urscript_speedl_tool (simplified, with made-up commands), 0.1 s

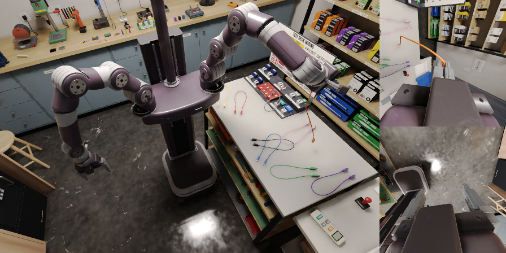R -512 859 435, 0 100 1, -93 0 -36, 94. L 489 522 596, 74 57 36, 56 -82 14, 8. Base. Camera 978, -6 78 63, 100 8 0

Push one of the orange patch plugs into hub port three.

right: speedl(in_tool([-0.016, -0.002, -0.005, 0.00, 0.00, 0.00]), a=5)
right: rq_move(0)
left: speedl(in_tool([0.023, 0.006, 0.000, 0.00, -0.01, -0.02]), a=5)
left: rq_move(254)
set_base([-0.231, -0.006, 0.01])
